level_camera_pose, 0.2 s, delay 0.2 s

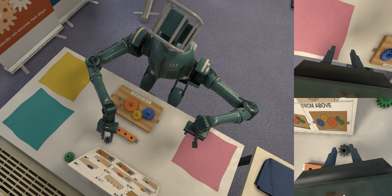R -171 1110 259, -12 84 -53, -97 1 24, 40. L 300 1010 258, -1 100 0, -86 0 51, 48. Base. Camera 1955, 5 90 43, 100 -6 0
R457777315488584447403501524040 L575753314499600500414500551048 B500500500

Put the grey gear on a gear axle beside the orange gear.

R457781315488584447403501524040
